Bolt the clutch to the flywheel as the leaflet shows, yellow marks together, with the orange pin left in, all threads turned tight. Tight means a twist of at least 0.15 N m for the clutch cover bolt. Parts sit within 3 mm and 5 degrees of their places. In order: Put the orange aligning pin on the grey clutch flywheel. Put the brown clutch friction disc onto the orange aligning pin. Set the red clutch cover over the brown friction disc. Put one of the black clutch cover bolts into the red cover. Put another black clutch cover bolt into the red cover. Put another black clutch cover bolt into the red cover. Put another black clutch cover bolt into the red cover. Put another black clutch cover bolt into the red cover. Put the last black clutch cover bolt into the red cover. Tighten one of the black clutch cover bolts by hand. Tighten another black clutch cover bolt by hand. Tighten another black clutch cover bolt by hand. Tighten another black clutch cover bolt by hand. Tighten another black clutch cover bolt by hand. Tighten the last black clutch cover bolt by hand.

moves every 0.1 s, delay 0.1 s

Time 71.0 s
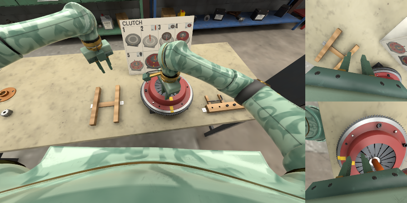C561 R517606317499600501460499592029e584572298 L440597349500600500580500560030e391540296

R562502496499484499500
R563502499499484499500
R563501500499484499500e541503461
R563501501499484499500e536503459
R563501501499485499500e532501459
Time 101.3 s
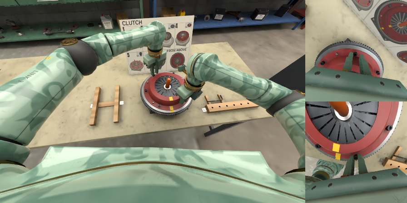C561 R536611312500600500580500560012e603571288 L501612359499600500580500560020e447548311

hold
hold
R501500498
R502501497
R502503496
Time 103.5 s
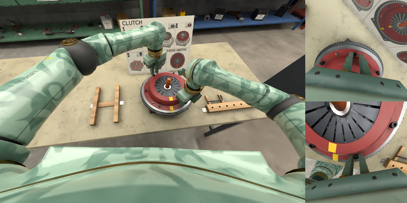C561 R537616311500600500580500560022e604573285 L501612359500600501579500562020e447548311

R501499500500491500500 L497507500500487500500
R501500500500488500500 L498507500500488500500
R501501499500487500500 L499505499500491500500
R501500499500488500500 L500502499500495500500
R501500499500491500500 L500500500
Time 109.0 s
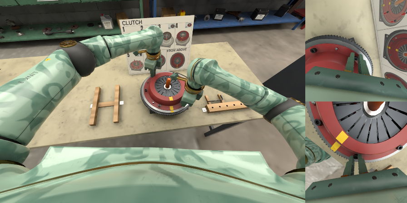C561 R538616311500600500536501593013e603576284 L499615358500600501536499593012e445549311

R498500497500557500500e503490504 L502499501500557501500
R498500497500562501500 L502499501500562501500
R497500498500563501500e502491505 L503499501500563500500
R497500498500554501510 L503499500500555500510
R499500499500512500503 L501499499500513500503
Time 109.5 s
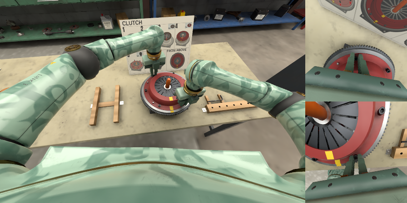C561 R537616310500600500598500520012e604571286 L501615360500600500598500521012e447552310

R501499500500467500500e499507496 L498499499500467500506e498495501
R502499501499443500504 L496500498500443500500
R503500501500438500503 L497500498500438500500
R503500502500438500500e497513493 L498500497500438499500
R502499502500446499492 L498499497500446499490
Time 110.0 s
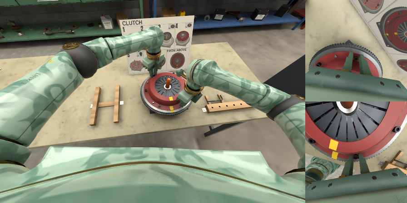C561 R538616311499600500555500583018e604575284 L500616359500600501555499583020e446550311

R500500500500487499500 L499499499499487500500
R499500498501533500494e502494503 L500499500499533501488e504500500
R498500497501557500494 L502499501500557501500
R497500497500562500494e502490505 L502499501500562500500
R497500498500562500500 L503499501500563500500
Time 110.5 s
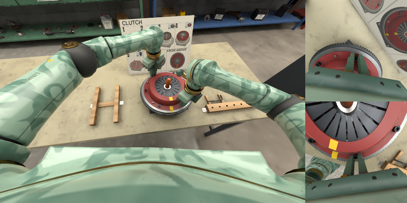C561 R537616310500600500580500560012e604573285 L500615359500600500579500561012e446550311

R497500499500554501510 L503499500500555500510
R499500499500512501503e500499501 L501499499500513500503
R501499500500467500500 L498499499500467500507
R502499501500443500504e498512494 L496499499500443500500
R503499502500438499503 L497499498500439499500
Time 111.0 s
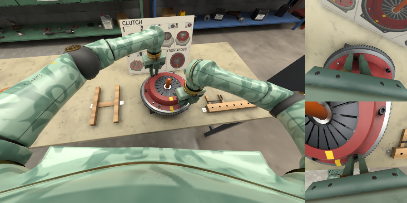C561 R537616310500600500591500541015e604571286 L500615359500600500591500541019e447552310

R503500502500437499500e496513493 L498499496500438499500e494491502
R502500502500446500492 L498500496500446500491e496491502
R500500500500487500500 L499499499500487500500e500496501
R499500498501533500494 L501500501499533501487
R498500497501558499494 L502500501500557501500
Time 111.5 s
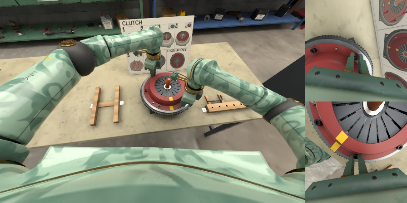C561 R538616311500600500546500589012e603576284 L499616359500600501546499589012e445549311

R498500497500563500494e503489507 L502500501500563500500
R497500498500562501500 L503500501500563500500
R497500498500553501510 L503500500500554500510
R499500499500513500503e499499500 L501499499500513500503
R501499500499467500503 L498499499500468500500
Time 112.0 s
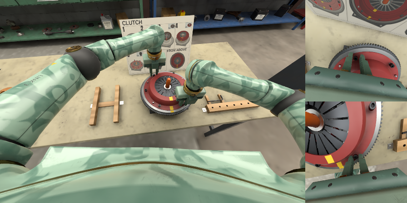C561 R537616310500600500600500509022e604570287 L501615359500600500600500509021e448552310

R502499501499443500500 L496499499500443500505e495492502
R503500501500442500500 L497500498500441500500e494491502
R502500501501462500500 L498499498500462500500
hold
L500499500500498500500
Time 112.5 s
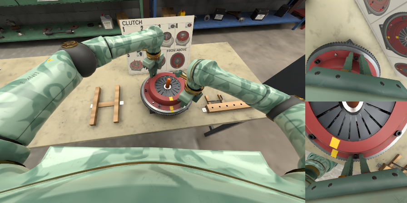C561 R538616311500600500565500576020e604574285 L500615359500600500565500576020e446550311

hold
hold
hold
R501499501500475500500e497506498 L499499498500475500500
R501499501500458499490 L499500497500458499490
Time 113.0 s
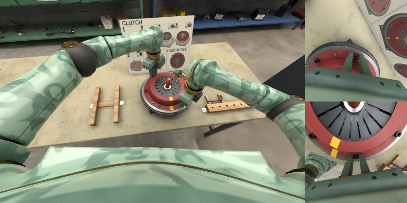C561 R538616311500600500555500584020e604575284 L500615359500600500555500584020e446549311

R500500500500488499500 L499500499500489499500
R499500498500533500488e501494503 L501500501500534500482
R498500497500557500500 L502499501500557501500
R497500497500563500500e502490505 L502499501500562501500
R497500498500562501500 L503499501500563500500
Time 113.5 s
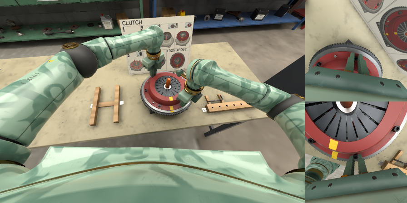C561 R537616310501600500580500560012e604573285 L500615359500600500579500561012e446551311

R497500499500554501510 L503499500500555500510
R499500499500512500503 L501499499500513500503
R501500500500467500506e499508496 L498500499500467500497e496495502
R502499501500443500500 L496500499500443500500
R503499502500438500500e497513493 L497499498500438500500
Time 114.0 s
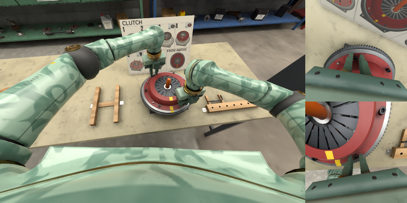C561 R537616310500600500586500551020e604572286 L500615359500600500586500551019e447551311

R503499502500437500500 L498499497500437500500
R502500502500446500490 L498500496500446499491
R500500500500488499500e498503499 L499500499500488500500
R499500499501533499488 L500499501500533500487
R498500498501557500500 L501499502500557501500
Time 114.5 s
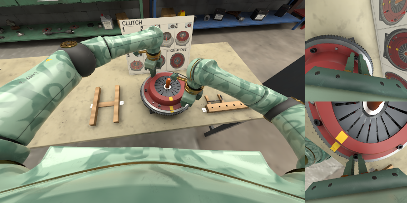C561 R538616311500600500547500588012e603575284 L500616359500600501547499588012e445550311

R497500498500562500500e503490506 L502499502500563501500
R497500498500563500500 L502499501500563501500e505503499
R497500499500555500510 L502499501500554500510
R499500500500513501503 L500499500500512500503
R501500500500467501503e500507496 L498500499500467500497
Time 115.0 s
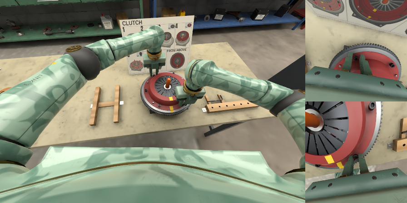C561 R537616310501600500600499508022e604570287 L501615360500600500600500508022e448552310

R503499500500443500500 L497500498500443500500
R503499501500438500500e497512494 L498499497500438500500e494492502
R502499503500437500500 L498499497500437499500
R501500502501446500490 L498500497500445499491
R500500500501487499500e498503498 L499499499500487500500
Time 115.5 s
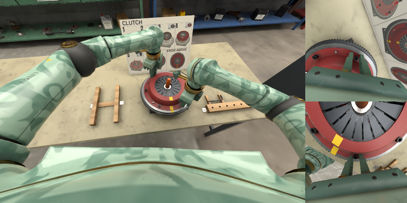C561 R538616311500600499546501589020e604574285 L499615358500600501546499589018e445550311

R499500498500533499482 L500499500500533501487
R498500497500557500500e503490505 L501499501500558501500
R497500497500562500500 L502499501500563501500
R497500498500563500500e502490506 L503499501500564501500
R497500499500554500510 L503499500500555500510
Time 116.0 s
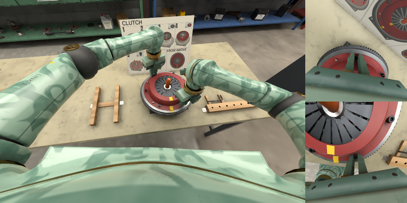C561 R537616310500600500591500541012e604572286 L500615359500600501591500541012e446552310

R499500499500513500503 L501499499500513500503
R501499500500467500500e500507496 L498500499500467500497e498494501
R503499500500443500500 L496500499500443500500
R503500501500439500503 L497499498500438500500
R502500502500438500500e497513494 L498499497500438499500
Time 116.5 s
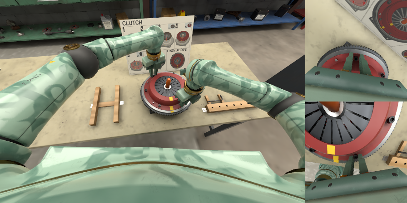C561 R538616311500600500572500569016e604573285 L500616359500600501572500569019e446551311

R501500503500446500494 L498499497500447499491
R500500501500488500500 L499499499499488500500
R499499498501533500488e502493503 L501499500499533501494
R498499497501557500500 L502499501500557500494
R497499498500562500500e502489506 L503499501500562500494e504503499
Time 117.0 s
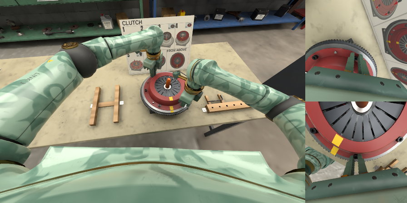C561 R538616311500600500572500569012e604573285 L500615359500600500572500570012e446551310

R497499498500563500500 L503499500500564500500
R497499499500554500510 L503499500500555500510
R499499499500513500503e500499500 L501499499500514500503
R501499500500467500500 L498499498500468500500
R503500500500442500500 L497499498500443500504
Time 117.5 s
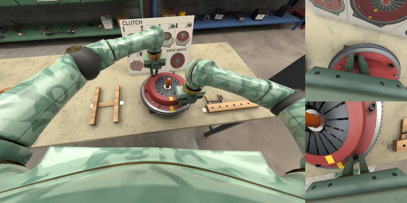C561 R537616310500600500595500531015e604571287 L500615359500600500595500531015e447552310

R503500501500438500503e498512493 L497500498500438500503
R502500502500437500500 L498500497500437499500
R501500502500447500492 L498499497500447499492e495492503
R500499501501488500500 L499499499500488500500
R499499499501533499488e502495503 L500499501500533501494
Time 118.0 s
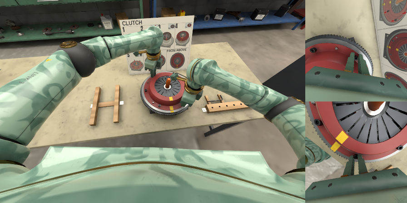C561 R538616311500600499535501593012e603575284 L500616358501600501535499594012e445550311

R498499498500558499500 L501499502500558501494
R498499498500563500500e502489505 L502499502500562501494
R497499498501563500500 L502499501500562501500
R497499499501554500510 L502499501500554500510
R499499499500512500503e500499501 L500499500500512500503
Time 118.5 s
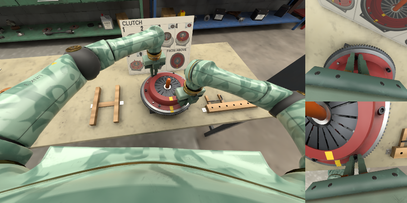C561 R537616310501600500598499520016e604571287 L501616359500600500598500520012e447552310

R501499500500467500500 L498499499500467500503
R502500500500442500505 L497500498500443500500e494493503
R503500501500437500503 L497500498500438499500
R503500502500438500500e497512494 L498499497500438499500
R502499502500446500492 L498499497500445500491
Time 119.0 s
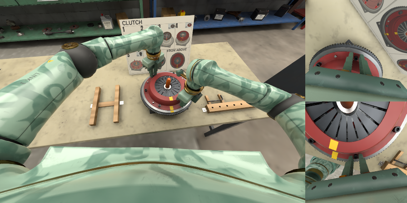C561 R538616311500600500564500577018e604573285 L500615359500600500564499577019e446551311

R500500500500488500500e498503499 L500499498500487500500
R499500499500533499494 L501499501500533500487
R498500498500557499494e502490505 L502499501500558501500
R498500498500563500494 L503499501500563501500
R497500498501564500500e502490505 L503499500500564501500
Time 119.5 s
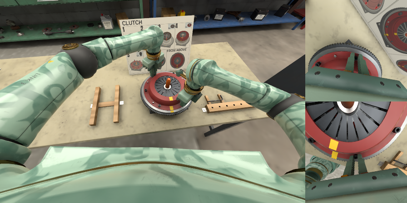C561 R537616311500600500579500561012e604573285 L500615359500600501579500561012e446551311

R497500498501555500510 L503499499499555500510
R499500499500513500503 L501499499499514500503
R501499500500468500506e499507496 L498499498500469500503e497495501
R502499501500443500500 L497499498500444500500
R502500501500443500500 L497500498500443499500
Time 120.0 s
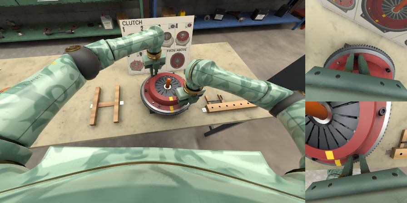C561 R537616311500600500586500552019e604572286 L500615359500600500586500551019e447552310

R502500501500463500500 L499500498500463499500
R501500500500486500500 L499500499500485500500
hold
hold
hold
hold
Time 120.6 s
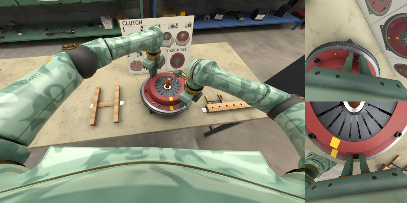C561 R538616311500600500565500576019e604573285 L500616359500600500564500577019e446551311

R500499501500475500500e497507497 L499499499500476500500
R501499501500458500491 L499499498500459500491
R500499500500488500500 L499499500500489500500
R499499498500533500488e502494503 L501500501499533500488e503501500
R498499497500557500500 L502500502500557500500
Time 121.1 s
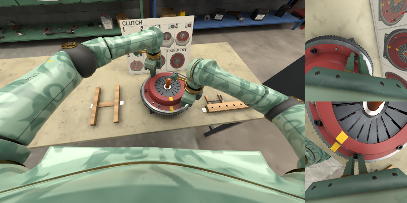C561 R538616311500600500547500588012e603575284 L499616359500600500548500588012e445550311

R498499497500562500500e502489506 L502500502500562500500
R497499498500562500500 L503500501500562500500
R497499498500554500510 L503500500501553500504
R499499499500513500503e499499501 L501500500501513500500
R501499500500466500500 L498501499500467500505
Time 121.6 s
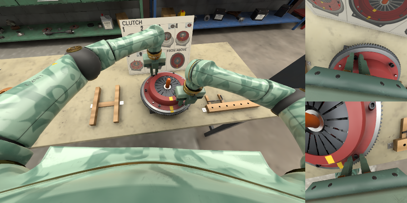C561 R537616310500600500600500508021e604569287 L501615360500600500600500508015e448553310

R503500501500442500505 L497499498500443500500
R503500502500438500503e498512494 L497499498500438500500e494492503
R502500502500438500500 L497499497500438500500
R502500502500446499490 L498499497500445500490
R501499500501487499500e498503498 L500499499500487500500
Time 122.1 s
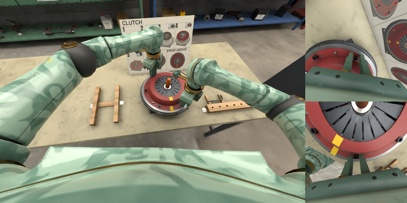C561 R538616311500600500546500589020e604574285 L499615358500600500547500588017e446550311

R499500497500533500480 L501499501500533500488
R498500497501557500500 L502499502500557500500
R497499498500562500500e502489506 L502499501500562500500
R496499498500562500500 L503499501500562500500
R497499499500554500510 L503499500500554500510
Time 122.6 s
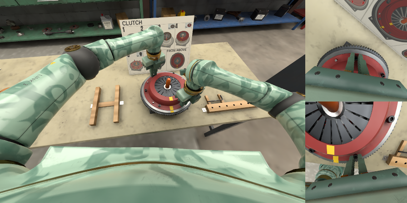C561 R537616310501600500595499530012e604570287 L500616359500600500595500530012e448553310

R499499500500512501503 L501499500500512500503e501498500
R501499500500467501500e500508495 L498499499500467500500
R503500500500443500500 L496499499500443500500
R503500501500438500496e497513494 L497499497500438500503
R502500502500438500500 L498499497500438500500
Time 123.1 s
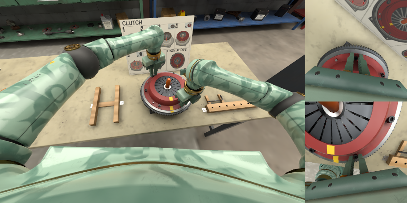C561 R538616311500600500580500560015e604571286 L500615359500600500580500560015e447551310

R501500502500446500493 L498500497500446500494
R500499501501488500500e498502499 L499500499500488500500
R499499498501533499488 L500500501500533500488
R498500497500557500500e502490505 L501500502500557500500
R497500497500562500500 L502500502500562500500
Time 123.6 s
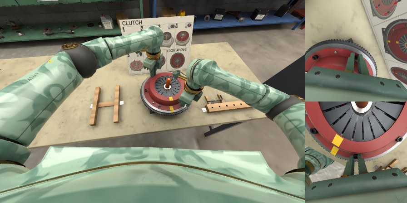C561 R538616311500600500565500576012e604574285 L500615359500600500565500576011e446551311

R497499498500562500500e501490506 L503500501500563500500e506503499
R497499498500554501510 L503500500500554500510
R499499499500513501503 L501500500500512500504
R502499500500467500497 L498500499500467500500
R503500501500443500500e498511494 L497499499501443500505
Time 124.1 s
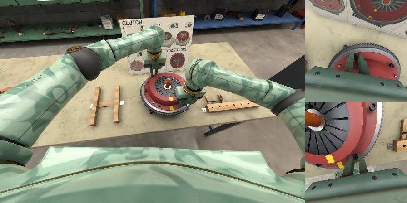C561 R537616310500600500598500521015e605569287 L501615359500600500598500521015e448553310

R502500502500438500500 L497499498500438500503
R502500502500438499500e495514494 L497499497500438500500e495492502
R502500502500446499491 L498499497500446500492
R500500500500488500500 L500499498500488500500
R499499498500533500486 L501499501500533500494
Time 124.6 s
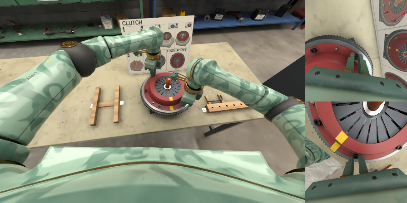C561 R538616311500600500536500593013e603575284 L499615359500600501536499593012e445550311

R498499498501557500500e503490505 L502500502499557500494
R497499498501562500500 L503500501500562500494
R497499498500562500500e501490506 L503500501500563500500
R497499499500554500510 L503500500500555500510
R499499499500513500503 L501500499500513500504e500498500
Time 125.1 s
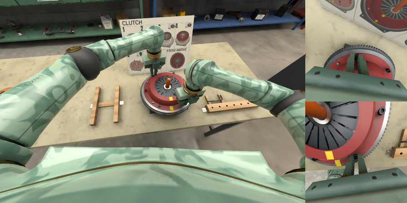C561 R537616310501600500598499520012e604570287 L501615360500600500598500520011e448553310

R501500500500467500500 L498500499501467500509
R502500501500443500504e499512493 L496499499500443500500
R502500501500438500503 L497499498500438499500
R503500502500437500500e497513493 L498499497500437499500
R502500502500446500492 L498500497500446500490
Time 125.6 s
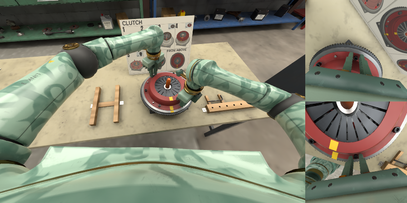C561 R538616311500600500564500577018e604572286 L500615359500600500564500577020e446551311

R500499500500488500500 L499499499500488500500
R499499498500533499494e501494503 L501499501500533500487
R498499498500557499494 L502499501500557500500
R498499498500562500494 L503499501500562501500
R497499498501562500500e502490506 L503499501500562500500
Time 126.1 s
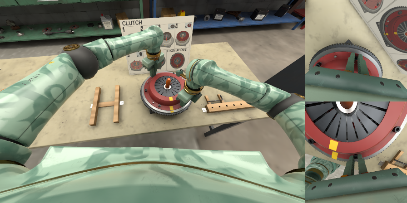C561 R537616311500600499580500560012e604573286 L500616359500600500580500560011e446552310

R497499498501554500510 L503499500500554500504
R499499499500513500503 L501499499500513500500e500498500
R501499500500467500500 L498500498500467500506
R502500501500443500504e499512493 L497499499500443500500
R502500501500438500503 L497500498500439499500
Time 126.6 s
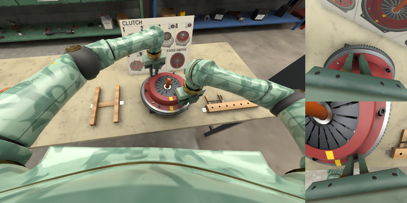C561 R537616311500600500586500551019e604571286 L500616359500600500586500551020e447552310

R503500502500437500500 L498499497500438500500
R502500502500446500492e497511495 L498499497500446500490
R500500500500488500500 L500499499500487500500
R499500498500534499494 L500500501500533500485e502501500
R498500498500557499494e502490505 L501500502500557500500
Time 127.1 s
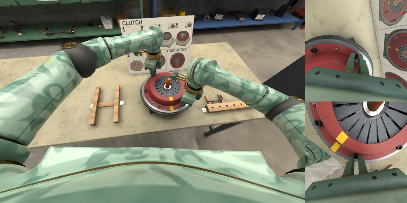C561 R538616311500600500556500583012e604573285 L500615359500600500556499583011e446551311

R498500497500561500494 L502500501500562500500
R497500498501562500500 L503500501500562501500
R497500498500554500510e501492505 L503500500500554501510
R499500499500513501503 L501500500500513500504
R501499500500467501500 L498500499500467500500
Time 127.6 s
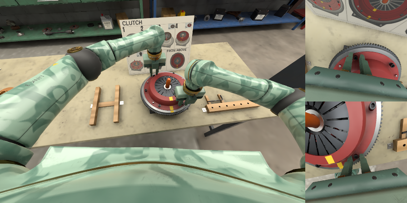C561 R537616310500600500600500508022e604569288 L501615359500600500600500508021e448553310

R503499501500443500500e499510494 L497499499500443500504e493493502
R503499501500442499505 L497499498500442500500
R501500501500462499500 L498499498500462500500
R500500500500485500500 L499499499500485500500
hold
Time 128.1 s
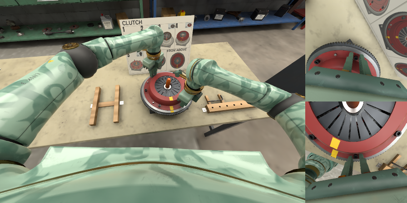C561 R538616311500600500565500576020e604572286 L500615359500600500565500576019e446551311

hold
hold
hold
R501499501500475500497e498506497 L500500498500475500500
R502499502500459500490 L499500497500458500491
R501500500500489500500 L499499499500489500500
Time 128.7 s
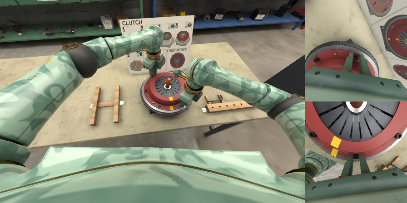C561 R538616311500600499546501589012e603574284 L500615358500600500546500589017e446550311

R500500499501533499494e502494502 L500499501500533500488
R498500498501557499494 L501499502500557500500
R498500498500562500495e502490505 L502499502500562500500
R497500498500563500500 L503499501501563500500
R497500498500554500510 L503499501501554500510
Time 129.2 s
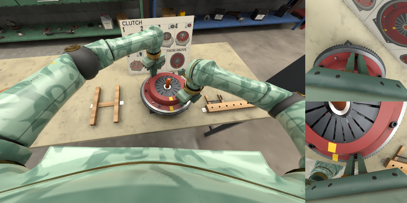C561 R537616311500600500586500551011e604571286 L500616359500600500586500550011e447552310

R499500499500512500504e500499500 L501499500501512500504e500498501
R502500500500467501500 L498500499500467500500
R503500501500443500500 L496499498500443500505
R502499502500438500503e498512494 L497500498500438500503
R501499502500438500500 L497500497500438500500
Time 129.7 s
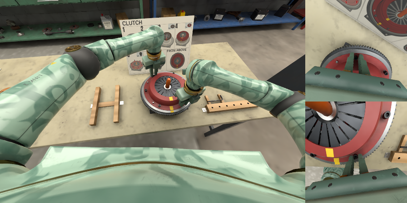C561 R537616311500600500586500551015e604571286 L500616359500600500586500551020e447552310

R502500502500446500492 L498499497500446499491
R501500500501488499500e499503499 L500499499500488499500
R499500498501533499486 L501499501500532500494e503500500
R498500498500557500500 L502499501500557501494
R498500498500562501500 L503499501500563501495
